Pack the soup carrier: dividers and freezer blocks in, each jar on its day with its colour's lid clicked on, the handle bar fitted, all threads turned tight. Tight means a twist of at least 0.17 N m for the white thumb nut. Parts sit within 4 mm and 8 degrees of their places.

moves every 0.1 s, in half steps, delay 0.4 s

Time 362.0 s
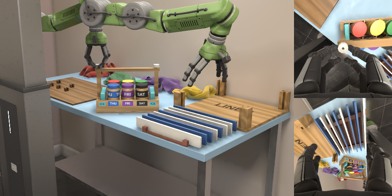C516 R552577587484594531412500453126t518426647i518574647m482574647r482426647e491522599 L443581670501600500599500483022t519518647i518481647m482487645r482513645e370536689

L490500514500606500500t500499499i500502499m500499500e493498500
L494500516500606500500e496500501
L497498517500602500500m500499500e497498500
L499498513500584500500t500498500i500505499m500501500r500498500e500498500
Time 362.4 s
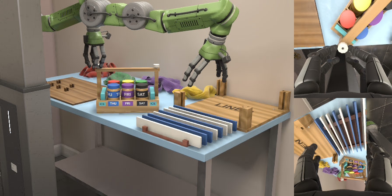C516 R551577587484594531412500453126t518426647i518574647m482574647r482426647e491522599 L440581672500600500549500413023t519518647i518480647m482483646r482516646e366536690

L500500510502562499500t500497499m500503499r500497499e502500499
L499500506502534499500t500499500i500502500m500501500r500499500
Lt500501500i500499500m500499500r500502500
Lt500502500i500498500m500497501r500504501
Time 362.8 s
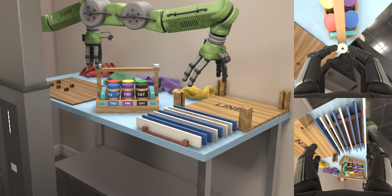C516 R551577587484594531412500453126t518426647i518574647m482574647r482426647e491522599 L439581675500600500476500403023t519518647i518479646m482482646r482517646e365536690

Lt500502500i500497500m500496501
Lt500503500i500497500m500496500r500504500
L497498500t500506500i500494500m500493500r500506500
Li500497500m500494500r500506500
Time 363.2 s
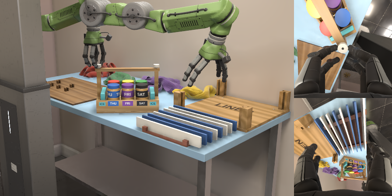C516 R551577587484594531412500453126t518426647i518574647m482574647r482426647e491522599 L439581676500600500456500410024t519519647i518479647m482483646r482517645e365536690

Lr500505501
Lm500497500
L497500500500496500500
L495500496500478500500r500501500
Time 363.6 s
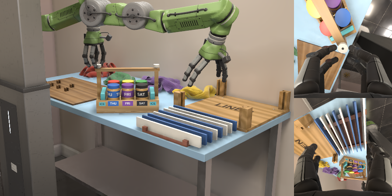C516 R551577587484594531412500453126t518426647i518574647m482574647r482426647e491522599 L439581676500600500456500410033t519524647i518475647m482478646r482522646e365536690

L495500493500456500500
L497498490500428500500
L497500485500406500500
L498500484499398498500
